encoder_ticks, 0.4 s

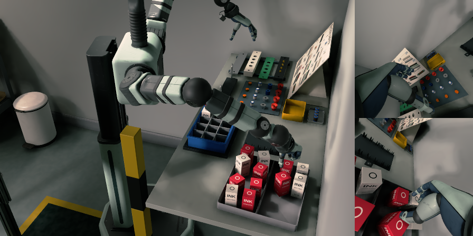R joints 119 36 15 67 -7 -37 -67, 620 -324 120, -1 1 -100, 73 68 0, 30, tips 13 10 105, 13 69 105, 5 36 62, -8 34 55. L joints 170 36 34 117 51 -19 -19, 469 227 344, 0 0 -100, -100 0 0, 81, tips 13 10 103, 18 -89 104, 3 -89 105, -11 -90 102. Torso joints 763. Base. Camera 359 -1401 1076, -10 81 -58, 99 10 -3
3402,2454,2216,2813,1972,1628,1291,30,13,10,105,13,69,105,5,36,62,-8,34,55,3982,2455,2438,3381,2634,1837,1829,81,13,10,103,18,-89,104,3,-89,105,-11,-90,102,763,0,0,2048

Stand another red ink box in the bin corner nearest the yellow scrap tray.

3454,2495,2193,2895,2036,1738,1340,31,13,9,105,13,69,105,5,36,63,-8,34,55,3981,2454,2438,3380,2633,1837,1829,81,13,10,103,18,-89,104,3,-89,105,-11,-90,102,763,0,0,2048
